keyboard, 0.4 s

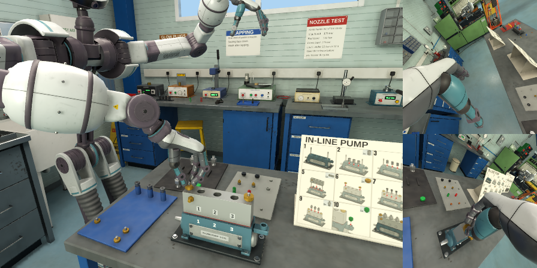R -46 348 628, 3 100 -1, 94 -2 33, 6, tips 20 45 153, 34 72 155, 9 70 153. L 218 -90 1193, -1 100 0, -99 -1 10, 119, tips 21 14 152, 30 -130 154, 6 -130 154. Base. Camera 540, -1 32 95, 100 3 0

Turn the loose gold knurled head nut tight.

R> w2 e16 z3 index -1 -1 0 middle 0 1 0
